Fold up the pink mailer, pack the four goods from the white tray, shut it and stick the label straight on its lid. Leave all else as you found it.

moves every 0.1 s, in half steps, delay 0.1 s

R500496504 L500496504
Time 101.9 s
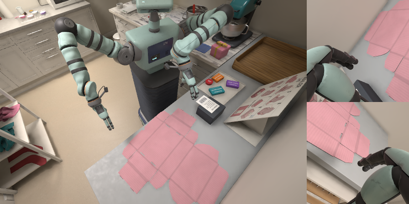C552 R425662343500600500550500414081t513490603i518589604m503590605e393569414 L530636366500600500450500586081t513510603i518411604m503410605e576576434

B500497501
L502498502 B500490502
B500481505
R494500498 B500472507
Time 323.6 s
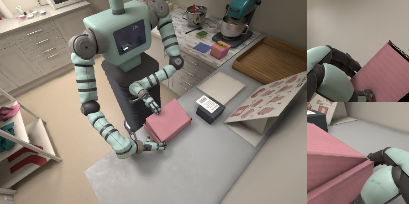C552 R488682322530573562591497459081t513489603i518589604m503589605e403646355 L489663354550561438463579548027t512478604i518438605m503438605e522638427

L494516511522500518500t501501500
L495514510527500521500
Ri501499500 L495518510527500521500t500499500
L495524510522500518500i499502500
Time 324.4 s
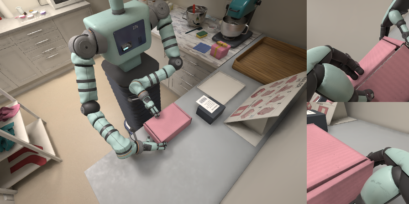C552 R488682322530573562591497459081t513489603i518589604m503589605e403646355 L486675357534584457448555566028t513479604i517439605m503437605e522641431

Li501500500m500503499
Lm500503499
hold
Ri500499500 L500498503i500499500
Li499500500
Li500501500m500502500
Li500501500
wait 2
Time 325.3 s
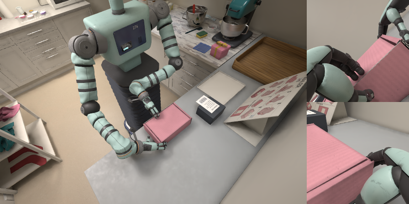C552 R488682322530573562591497459081t513489603i518589604m503589605e403646355 L486676357534584457448554566027t513479604i518440605m504439605e522641431

hold
Lm501502500
hold
hold
hold
hold
hold
hold
hold
Lm499502499
hold
hold
hold
Lm500501500
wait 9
Lm501500501
hold
hold
hold
hold
hold
hold
hold
Lm499500500
hold
hold
hold
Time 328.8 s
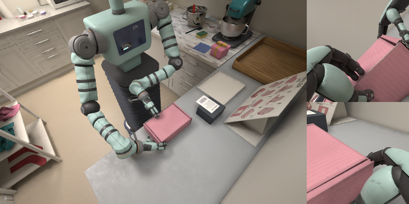C552 R488682322530573562591497459081t513489603i518589604m503589605e403646355 L486676357534584457448554566027t513479604i518440605m503439605e522641431

hold
Lm500500499
hold
hold
hold
hold
Lm500500501
hold
hold
hold
hold
hold
hold
Lm501500500
hold
hold
hold
hold
hold
hold
Lm499500500
hold
Lm499501500
hold
Lm500501500
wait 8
Lm501501500
hold
hold
hold
hold
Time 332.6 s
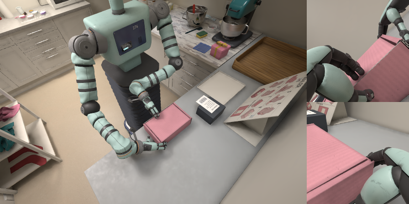C552 R488682322530573562591497459081t513489603i518589604m503589605e403646355 L486676357534584457448554566027t513479604i518440605m504438605e522641431

Lm500501500
hold
hold
Lm499502500
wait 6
Lm500501499
hold
hold
hold
hold
hold
Lm501501500
hold
hold
R490482482500502500500 L500482508t499502501i500501501m500499501
R478464466 L501466516500502500500t500499500i500501500m500500501
R468440467499500501500 L517454528501508499500t500493499i499504499m500501500
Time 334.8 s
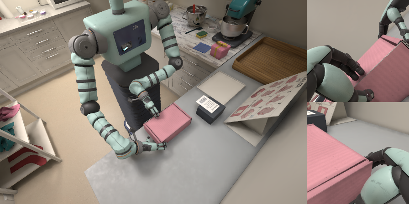C552 R488681320531573561591497459081t513489603i518589604m503589605e403645354 L486675358534584457448554566027t513479604i518440605m504439605e522641431

R464422475494498503500t500508501i500493501m500496500 L537448542501514499500t500500501i500502500m500502500e571482522
R475432493486490505500t500513501i500487501m500490500 L560450551501520501500t500499500i500501500e602462530
R490456509477482507500t500516501i500484501m500487500 L576456558501524501500t500492498i500506499m500503499e620438538
R499472514474478507500t500513500i500486500m500487500 L583458560503526500500t500502500i500500501m500502500e625416543
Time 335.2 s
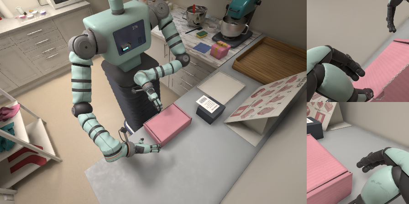C552 R481668314527577558592496462074t513496604i518582605m503585605e397640349 L493665366529585455455553571024t513477605i518442605m504440605e537637436

R503478516474478507500t500513500i500487500m500487500 L583458560503528500500i500499501e621396550
R501484516473478508500t500513500i500488500m500488500 L582460558504528502500e609380561
R499486517473478508500t500508500i500495500m500488500 L579460555504526502500i500499500e593372570
R502488520473478508500i500495500m500493500 L565464549503522500500e567384569
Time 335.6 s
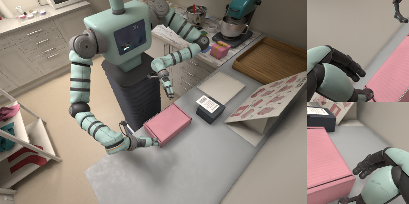C552 R480664317514589544598496478041t513513604i518564605m503568605e396637346 L511656378518586452470552580023t513478604i518443606m504442605e563615448

R503488519473478508500t500503500i500497500m500496500 L550472538503518500500e542410562
R503488519473478508500t500503500i500497500m500497500 L529484523e522446537
R503490519474480507500t500501500i500499500m501500500 Le507484510
R502492517474480507500t500505499i500496500m500498500 L501496501500500500500
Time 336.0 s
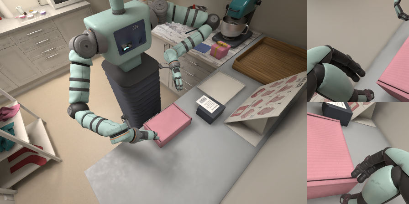C552 R481662320501597525600500495030t513518604i518560605m503561605e396635345 L522650386511586451481550584024t513479604i518442606m504442605e573596460

R502492517473478508500t500501500i499500500m500500501 L500498500
R503490519473478508500t500504500i500498500m500498500
R503490519474478507500t500499500i500501500m500499500
R502492520474478510500
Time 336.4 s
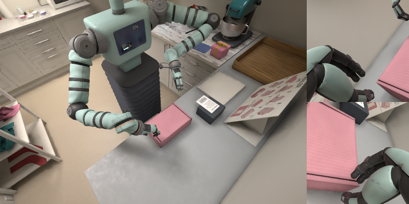C552 R481661323493600504599506511026t513521604i517558605m503560605e397633343 L522650386511587451481550584024t513479604i518442606m504442605e573596461

R502492520474480510500
R503492516478484506500
R501494513484486503500
R500496508491492502500
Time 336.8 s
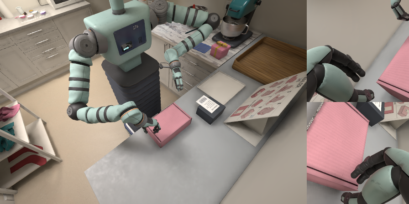C552 R482660326488598484596516524026t513520604i518558605m503559605e398632342 L522650386511587451481550584024t513479604i518442606m504442605e573596461

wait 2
R499498501500500500500
hold
L499498501
hold
